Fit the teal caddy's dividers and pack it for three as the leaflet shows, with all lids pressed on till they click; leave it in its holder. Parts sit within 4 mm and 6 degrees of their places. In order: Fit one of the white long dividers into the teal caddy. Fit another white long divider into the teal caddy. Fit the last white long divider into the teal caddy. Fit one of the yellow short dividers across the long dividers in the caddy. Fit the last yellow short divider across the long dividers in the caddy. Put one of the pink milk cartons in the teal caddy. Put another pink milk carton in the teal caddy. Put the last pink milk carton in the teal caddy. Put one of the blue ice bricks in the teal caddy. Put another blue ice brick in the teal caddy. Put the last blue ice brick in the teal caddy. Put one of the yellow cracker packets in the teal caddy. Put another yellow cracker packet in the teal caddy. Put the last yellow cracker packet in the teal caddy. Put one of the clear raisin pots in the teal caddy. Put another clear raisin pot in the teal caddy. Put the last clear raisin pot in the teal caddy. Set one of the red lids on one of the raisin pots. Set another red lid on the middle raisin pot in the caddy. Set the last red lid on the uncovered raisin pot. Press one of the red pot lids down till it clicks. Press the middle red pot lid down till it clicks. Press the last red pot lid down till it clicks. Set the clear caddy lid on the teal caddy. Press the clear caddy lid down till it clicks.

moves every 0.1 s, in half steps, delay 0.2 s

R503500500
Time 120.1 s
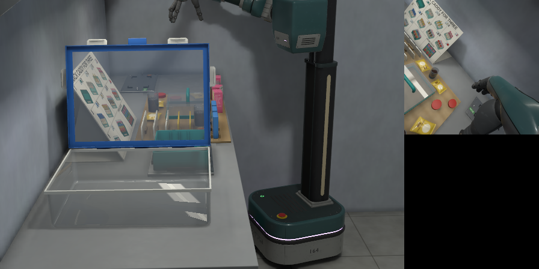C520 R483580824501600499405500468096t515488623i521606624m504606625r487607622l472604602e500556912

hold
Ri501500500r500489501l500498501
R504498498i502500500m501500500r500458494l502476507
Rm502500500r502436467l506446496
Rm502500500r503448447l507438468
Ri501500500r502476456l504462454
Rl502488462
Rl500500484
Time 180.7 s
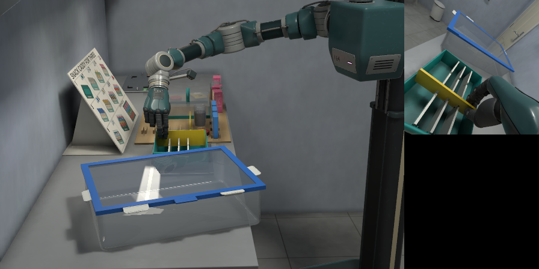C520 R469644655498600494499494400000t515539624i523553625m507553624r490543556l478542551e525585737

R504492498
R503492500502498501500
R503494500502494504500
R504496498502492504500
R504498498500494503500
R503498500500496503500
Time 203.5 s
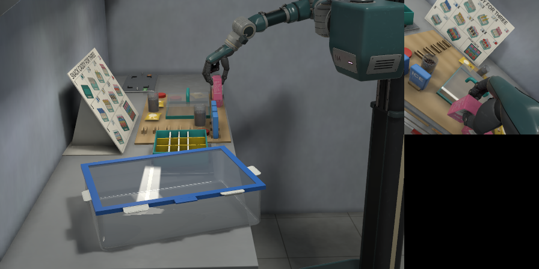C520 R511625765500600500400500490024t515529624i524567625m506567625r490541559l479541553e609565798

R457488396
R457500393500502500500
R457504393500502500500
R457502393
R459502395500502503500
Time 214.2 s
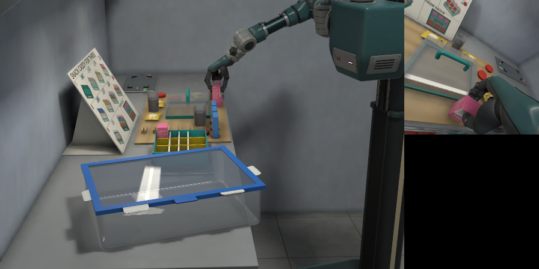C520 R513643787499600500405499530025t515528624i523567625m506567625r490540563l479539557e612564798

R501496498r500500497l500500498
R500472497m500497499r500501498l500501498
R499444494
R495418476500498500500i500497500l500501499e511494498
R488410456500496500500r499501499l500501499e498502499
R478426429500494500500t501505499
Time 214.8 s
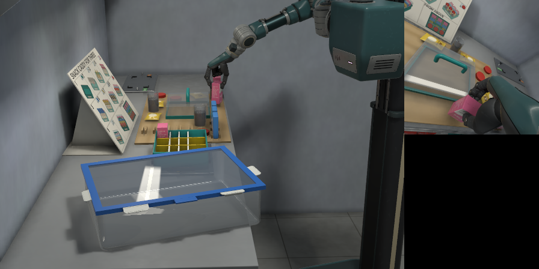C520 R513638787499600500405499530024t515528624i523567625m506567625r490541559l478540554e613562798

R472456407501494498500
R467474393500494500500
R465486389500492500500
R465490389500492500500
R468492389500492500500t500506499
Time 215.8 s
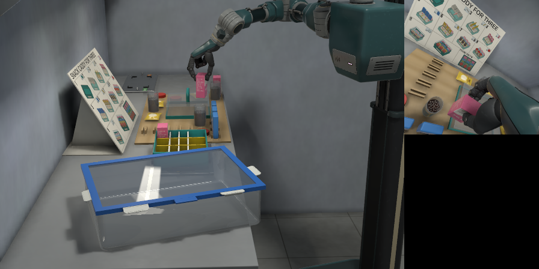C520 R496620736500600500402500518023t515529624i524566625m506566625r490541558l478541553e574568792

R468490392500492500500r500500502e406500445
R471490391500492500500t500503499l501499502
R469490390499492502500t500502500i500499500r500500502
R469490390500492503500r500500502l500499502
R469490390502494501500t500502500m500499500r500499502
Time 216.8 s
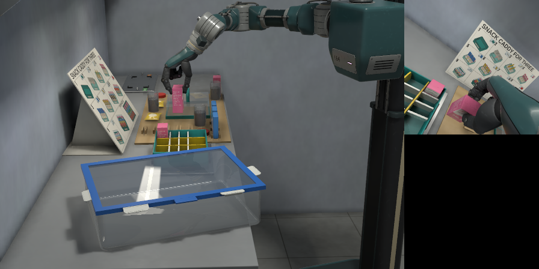C520 R479616681501600500400501506025t515527625i524566626m506567626r490540563l478540557e533570758

R471494391500492500500r500500501
R474514401499494502500e474504408
R478538419500496503500
R487548453
R498546483499498502500
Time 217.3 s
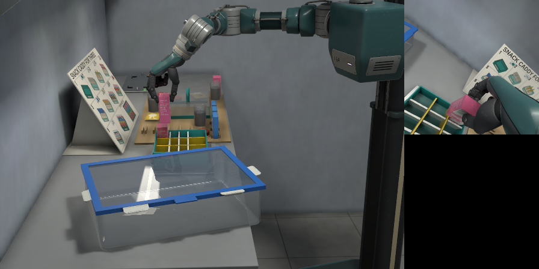C520 R470616653501600500400501499025t515527625i524566626m506566626r490541564l479540558e522570732

R503530500
R504516501
hold
hold
hold
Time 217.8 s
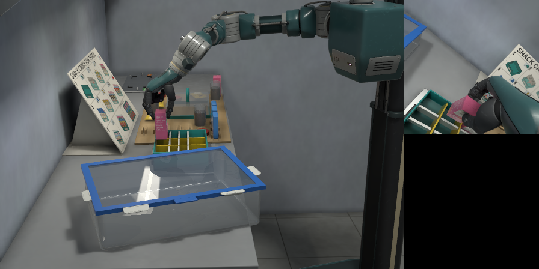C520 R468626647501600500400500498025t515527625i524566626m506566626r490541565l479540558e521575726

hold
hold
hold
R503498500
R504498501
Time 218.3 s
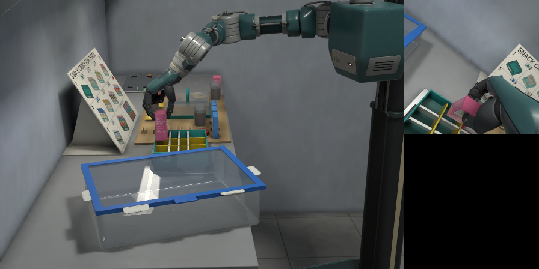C520 R468626647500600500400500498025t515527625i524566626m506566626r490541565l479540558e521575726

hold
hold
hold
R501504498503500500500
R501510498504502498500
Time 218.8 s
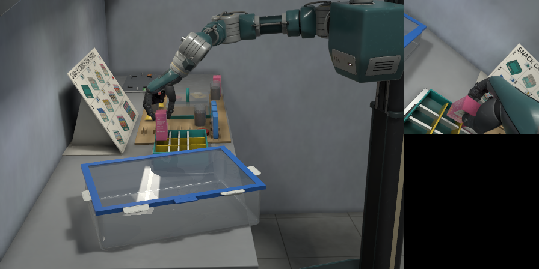C520 R469626647500600500400500498025t515527625i524566626m506566626r490541565l479540558e521575727

R503520500
R504528498
R504538498
R504544498
R503544500e502516494
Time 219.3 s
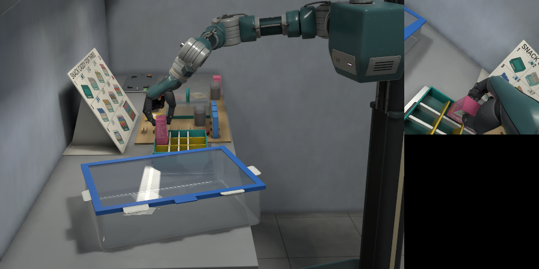C520 R469632647502600501400502499025t515527625i524566626m506566626r490541565l479540558e521578725

R501536498
R503526500
R504518498
R503508500
hold
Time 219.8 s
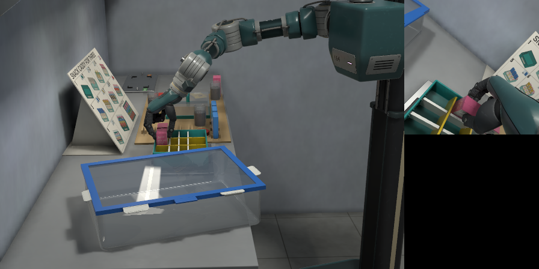C520 R469641647501600501400501499025t515527625i524566626m506566626r490541565l479540558e522581725

R503500500
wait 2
Rt500500499i500501500m500501500l500499501
Rt500495500i500505500m500505500r500500501
Rt500492500i500508500m500508500
Ri500507500m500507499l500500501
Rr500500501
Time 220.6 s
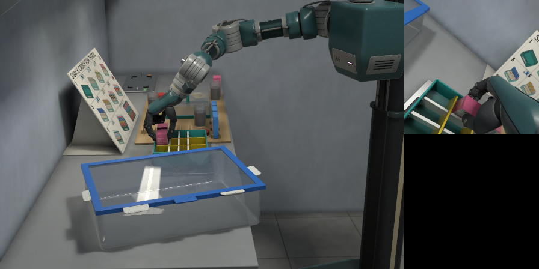C520 R469642647501600501400501499030t515525624i524569626m506569626r490541565l479539559e522582724

hold
hold
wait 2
R503476500
R502454504
R506446532
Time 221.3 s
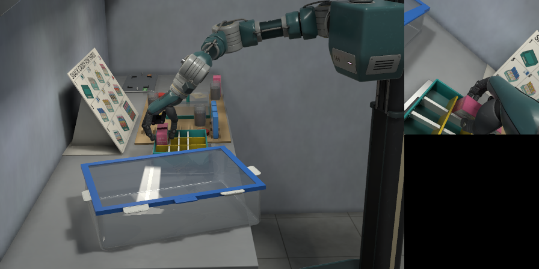C520 R469642647501600501400502499041t515519625i524574626m506575625r490541566l479539560e522582724

R510456564
R512472591e518482586
R515490601e527484595
R515498604
R514498602
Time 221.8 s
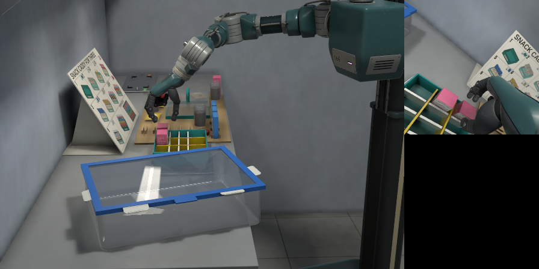C520 R470631662501600501400501499041t515519625i524574626m506575625r490541566l479539560e524577737

R515498604500500500500
R514498605
R514498605
R514498605e562488578
R515496604e565484573
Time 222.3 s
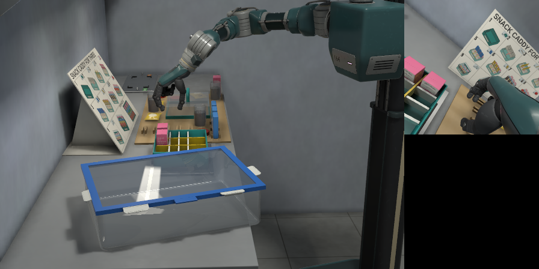C520 R474631690500600501400500498041t515519625i524574626m506575625r490541566l479539560e536576762

R515496604e569486568
R515498604e571486562
R514498605498502499500
R514496605
R514496605
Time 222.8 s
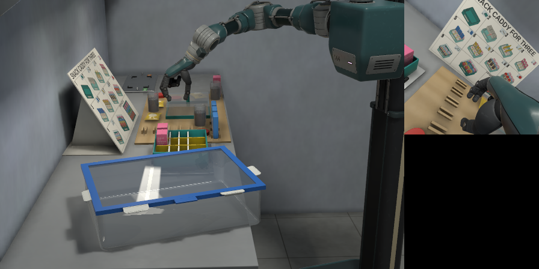C520 R478631718501600501400501498041t515519625i524574626m506575625r490541566l479539560e553572780

R515496604
R517496605
R517496605499500502500
R515496604
R515496604
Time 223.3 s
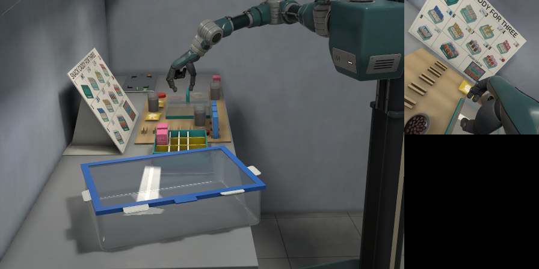C520 R481630747501600500400501499041t515519625i524574626m506575625r490541566l479539560e572569791

R514498598
R512508571
R507516540e514502505
R504514518e505506504
R502506507
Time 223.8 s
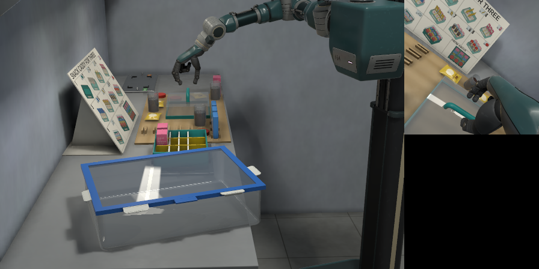C520 R485631770500600500400500499041t515519625i524574626m506575625r490541566l479539560e586565796

hold
hold
hold
R502514497t500507500i500494500m500496501
R504528495
R504534495t500507500i500494500m500495500
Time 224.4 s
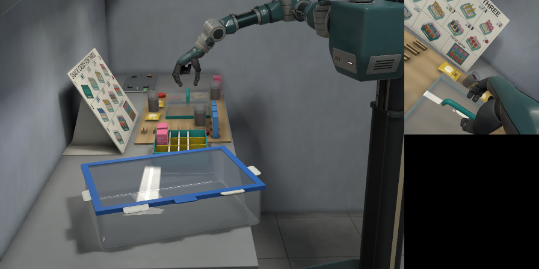C520 R485632772500600500400500499041t515519625i524574626m506575625r490541566l479539560e586566796

R502530497t500505500i500494500m500494500
R503524500t500505500i500494500m500494500
R503514500t500505500i500494500m500494500
R504506498t500505500i500494500m500494500
Rt500505500i500494500m500494500
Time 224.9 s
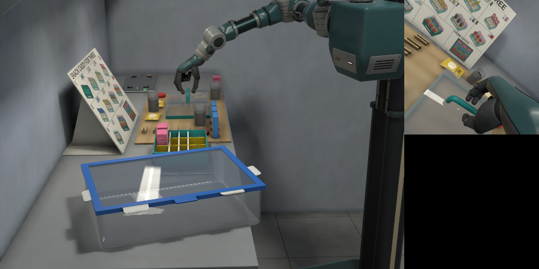C520 R485641772500600500400500499021t515529625i524564626m506566626r490541566l479539560e584567795

Rt500505500i500494500m500494500
Rt500505500i500498500m500494500
Rt500505499m500494499
Rt500503499i499496499m500498499
Rt501508497i499492498m500496497r500500498l500500498
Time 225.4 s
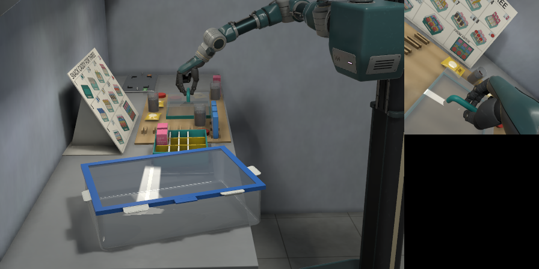C520 R485641772500600500400500499009t515535625i524558626m506558626r490541566l479539560e584567795

Rt501513495i498490497m499494496r500500497l501500497
R501496498t502515495m499493497
R501492498t502515495r500500497l501501497
R502488497r500500497
R511488496l501500498
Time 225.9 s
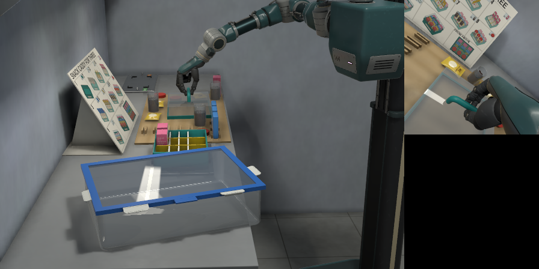C520 R485641772500600500400500499006t515536624i524556626m506557625r490540564l479539557e584567795

R516490495500500503500t502515495m500494497r500500497l500500498
R525494493
R529498491500500500500r500501497l500500498
R523500492
R516504495r500501498l500501498
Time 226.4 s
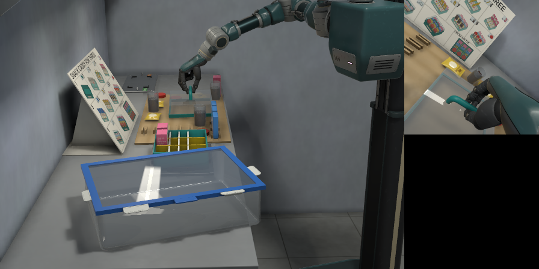C520 R487639771499600500400499499005t515536624i524556626m506557625r490540559l479540554e587566796

R510506497
R506504499
Rr499501499l500501499
R501500498
hold
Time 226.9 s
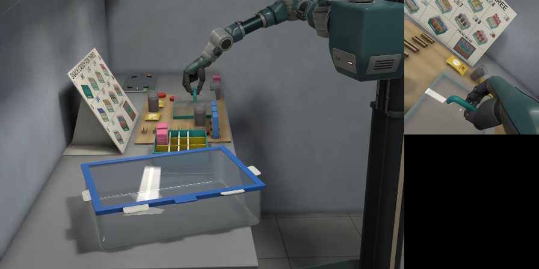C520 R491641770499600500400499499005t515536624i524556626m506557625r490541557l478541552e589565797

hold
R504498498t501511497i499494498m500495498
Rt500504499i500498499m500498499
Rt500499500i500501500m500501500
Rt500499500i500502500m500501500
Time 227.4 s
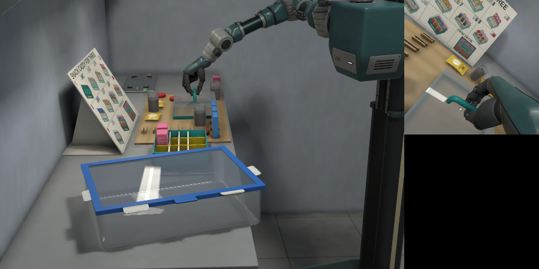C520 R491641770500600500400500499006t515535624i524556626m506557625r490542556l478541551e589565797

Rt500498500i499502500m500502500
Rt500498500i500502500m500502500
Rt500495500i500507500m500506500r500499501l500499501
Rt501490500i500512500m500510500r500499504
Rt501486500i500516500m500514500l501498505
Rt500483500i500517500m500517500r500499507l501499504
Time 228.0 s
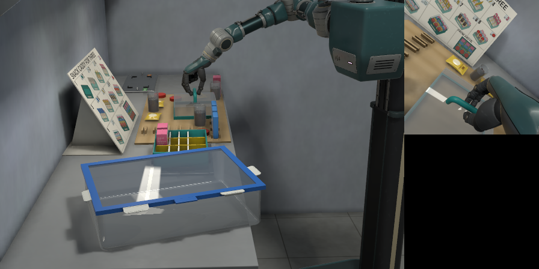C520 R491641770500600500400500499020t515529625i524564626m506564626r490541558l478541552e589565797

hold
Rr500499505l500500504
Rr500500502
Rl501499502
Rr500500501l501500501
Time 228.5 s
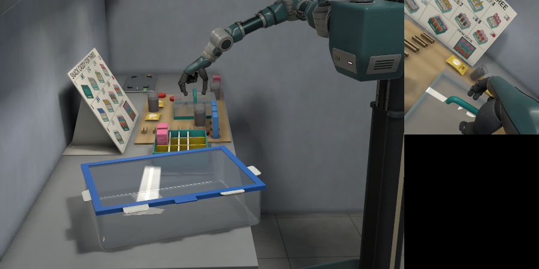C520 R491641770500600500400500499053t514513625i524581626m506581626r490540565l478539557e589565797

hold
Rl500500501
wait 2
R502490497
R502480497
R501462498
R503450500
R503462500
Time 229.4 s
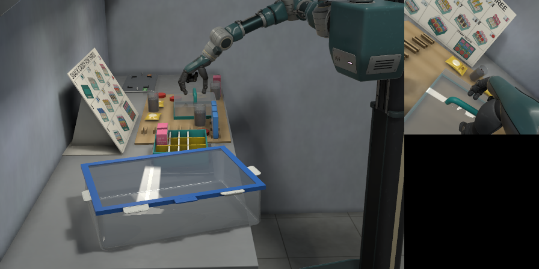C520 R491639770500600500400500499054t514512625i524581626m506581626r490540566l478539560e590565797

hold
hold
hold
hold
hold
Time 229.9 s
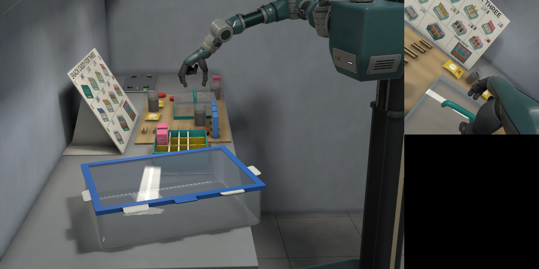C520 R491632770500600500400500499054t514512625i524581626m506581626r490540566l478539560e591564797

R507480508
R513464522e522502504
R525470553500502500500
R536490579
R541504595500502500500
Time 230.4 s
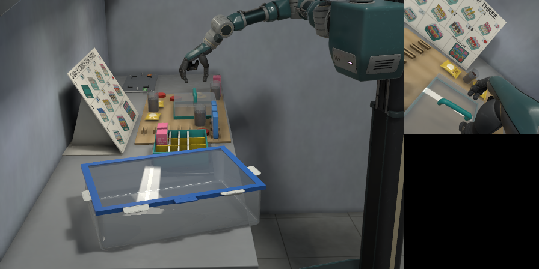C520 R493628776500600500400500499054t514512625i524581626m506581626r490540566l478539560e596564798

R541504595500502500500
R540504594500504500500e542504501
R541504593e537506500
R540504594500502500500e528504499
R540504594500502500500e520510500
